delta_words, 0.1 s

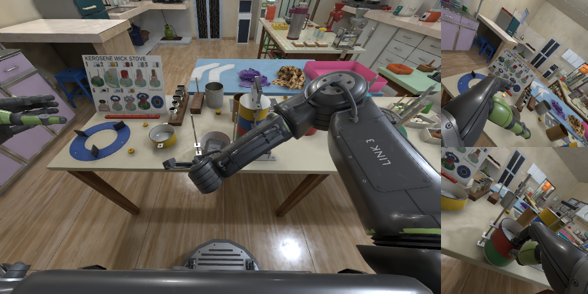R -27 441 331, 2 94 33, 14 -33 93, 0, tips 15 42 124, 24 54 126, 6 54 125, -10 43 56, -22 42 51. L -372 195 276, 66 31 68, 73 -4 -68, 96, tips 15 12 123, 21 -106 124, 4 -106 125, -13 -107 122, -28 -104 102. Base. Camera 542, 0 76 65, 100 0 0

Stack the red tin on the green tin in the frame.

R down 1 tipaway 0t500497500i500503500m500503500r500500500l500500500 L right 0 tipaway 0
